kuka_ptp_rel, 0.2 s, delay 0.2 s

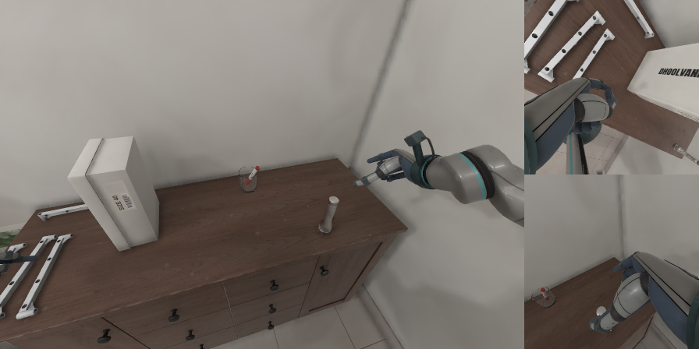R joints 136 67 59 115 67 52 -99, 591 -161 303, 28 65 -71, 91 -40 -1, 65, tips 15 -10 122, 16 103 119, 6 36 87, -9 31 78, -18 32 70. L joints 163 49 -82 74 78 -109 37, 246 622 176, 44 -86 -24, -27 -38 88, 0, tips 33 -78 94, 29 -110 116, 5 -28 74, -8 -26 69, -19 -29 64. Torso joints 757. Camera 134 17 625, 76 16 -63, 21 -98 0

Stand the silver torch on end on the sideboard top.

END
